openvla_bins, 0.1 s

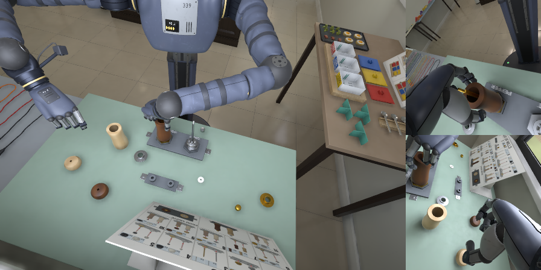R -393 -39 611, -8 55 83, 77 57 -29, 29, tips 16 16 107, 16 78 107, 6 43 74, -10 40 66, -21 39 59. L -152 -50 721, -8 55 83, 60 69 -40, 58, tips 15 -10 124, 24 -83 125, 7 -83 125, -10 -39 64, -22 -39 59. Base. Camera 711, 9 -55 -83

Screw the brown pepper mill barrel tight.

128 128 128 128 128 128 78 128 128 128 128 128 128 128 128 128 128 128 128 128 128 128 128 128 128 132 108 96 155 128 128 128 128 128 128 128 128 128 128 128 128 128 128 128 128 128 128
